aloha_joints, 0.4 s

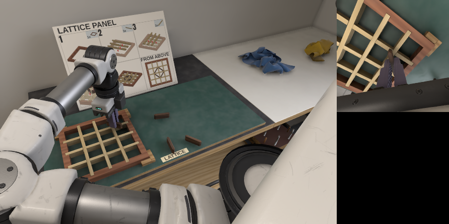R joints -50 102 87 110 77 89 -88, 704 -50 62, 0 -1 -100, 47 -88 1, 7. Torso joints 583. Camera 233 204 567, 51 -55 -67, -72 -69 2
[-0.872, 1.788, 1.510, 1.913, 1.345, 1.547, -1.539, 0.06, 0.583]

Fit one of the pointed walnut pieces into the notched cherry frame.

[-0.947, 1.777, 1.508, 1.929, 1.358, 1.552, -1.442, 0.00, 0.583]
